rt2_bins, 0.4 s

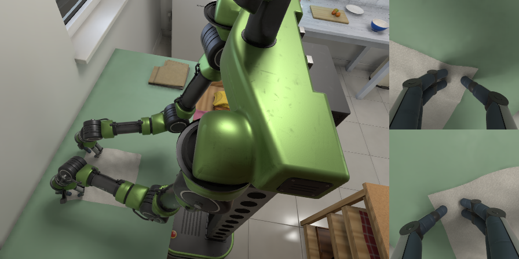R 597 -80 159, -1 0 -100, -98 19 1, 25, tips 0 -21 145, 12 20 147, -12 20 147. L 601 128 159, -1 0 -100, 95 30 -1, 24, tips 0 21 145, 12 -20 147, -12 -20 147. Base. Camera 127 419 1190, 0 -58 -82, -99 -13 9

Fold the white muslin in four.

0 148 112 128 128 128 128 198 128 128 128 128 128 128 128 128 128 148 112 128 128 128 128 195 128 128 128 128 128 128 128 128 128 128 128 128
